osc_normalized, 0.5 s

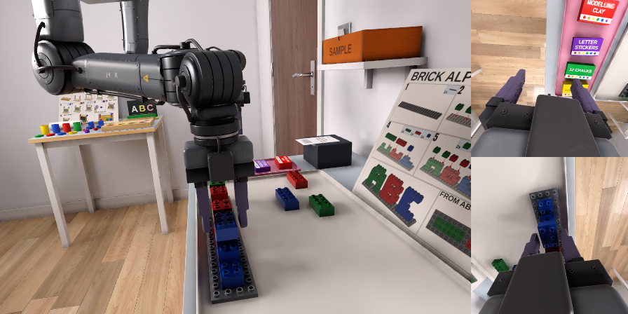R 291 -414 846, 0 0 -100, -99 -14 0, 44. L 320 140 881, 0 0 -100, 0 -100 0, 94. Base. Camera 323 -821 1062, -2 96 -28, 100 0 -7

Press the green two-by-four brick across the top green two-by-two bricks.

[0.062, 0.051, 0.351, -0.001, -0.003, -0.008, 0.06, 0.000, 0.000, 0.000, 0.000, 0.000, 0.000, -1.00, 0.000, 0.000, 0.000]
